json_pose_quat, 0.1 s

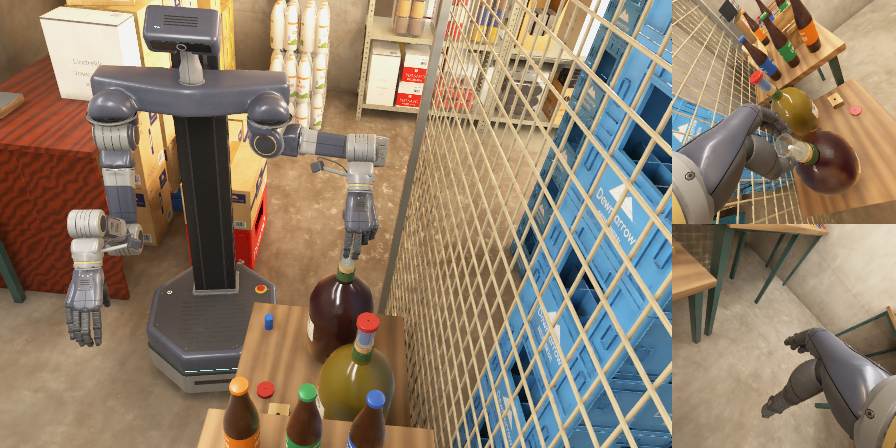R 531 -197 181, 0 0 -100, 100 0 0, 96, tips 15 -12 123, 21 106 124, 4 106 125, -13 107 122, -28 104 102. L 501 389 368, 0 0 -100, -100 8 -1, 30, tips 13 -23 124, 24 -68 125, 6 -68 125, -10 -43 56, -22 -42 51. Base. Camera 1356 174 1111, -78 16 -61, 14 99 9
{"right": {"position": [0.531, -0.197, 0.181], "rotation": [0.000, -0.707, -0.707, 0.001], "gripper": 0.096, "thumb": [0.015, -0.012, 0.123], "index": [0.021, 0.106, 0.124], "middle": [0.004, 0.106, 0.125], "ring": [-0.013, 0.107, 0.122], "little": [-0.028, 0.104, 0.102]}, "left": {"position": [0.501, 0.389, 0.368], "rotation": [0.001, -0.678, 0.735, -0.002], "gripper": 0.030, "thumb": [0.013, -0.023, 0.124], "index": [0.024, -0.068, 0.125], "middle": [0.006, -0.068, 0.125], "ring": [-0.010, -0.043, 0.056], "little": [-0.022, -0.042, 0.051]}, "base": [0.000, 0.000, 0.000]}

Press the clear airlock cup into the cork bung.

{"right": {"position": [0.531, -0.198, 0.181], "rotation": [0.001, -0.707, -0.707, 0.000]}, "left": {"rotation": [0.001, -0.679, 0.734, 0.000], "gripper": 0.031, "thumb": [0.013, -0.022, 0.124], "index": [0.024, -0.070, 0.125], "middle": [0.006, -0.069, 0.125], "ring": [-0.010, -0.042, 0.056], "little": [-0.021, -0.041, 0.052]}}
